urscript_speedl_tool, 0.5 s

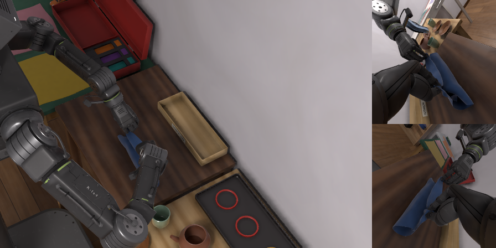R -53 1483 1006, 22 97 13, -48 -1 88, 0, tips 12 27 104, 17 36 103, 3 34 104, -11 38 102, -23 40 92. L -126 1481 1125, 22 97 12, -53 2 85, 0, tips 12 -30 103, 18 -38 104, 3 -35 104, -11 -38 102, -23 -40 92. Base. Camera 2373, 4 79 62, 100 -5 0

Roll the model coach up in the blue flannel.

speedl(in_tool([0.133, -0.004, 0.019, 0.00, -0.14, 0.01]), a=5) # right
rq_move(254) # right
set_thumb([0.000, 0.000, 0.000]) # right
set_index([0.000, 0.000, 0.000]) # right
set_middle([0.000, 0.000, 0.000]) # right
set_ring([0.000, 0.000, 0.000]) # right
set_little([0.000, 0.000, 0.000]) # right
speedl(in_tool([0.137, 0.003, 0.018, 0.01, -0.12, -0.01]), a=5) # left
rq_move(255) # left
set_thumb([0.000, 0.000, 0.000]) # left
set_index([0.000, 0.000, 0.000]) # left
set_middle([0.000, 0.000, 0.000]) # left
set_ring([0.000, 0.000, 0.000]) # left
set_little([0.000, 0.000, 0.000]) # left
set_base([0.000, 0.000, 0.000])
